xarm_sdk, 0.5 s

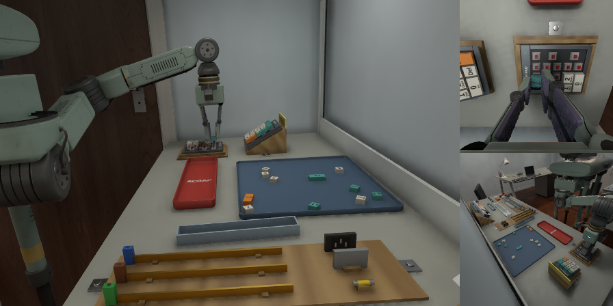R 567 407 62, 0 0 -100, -100 7 0, 16. Base. Camera 561 -579 288, 5 96 -29, 100 -7 -6
arm.set_servo_cartesian([566.5, 406.7, 61.8, -179.8, 0.3, -93.8])
arm.set_gripper_position(113)
base.move(0.0, 0.0, 0.0)

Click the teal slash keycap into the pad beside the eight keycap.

arm.set_servo_cartesian([566.7, 406.8, 50.9, -179.8, 0.3, -93.3])
arm.set_gripper_position(3)
base.move(0.1, 0.1, 0.0)
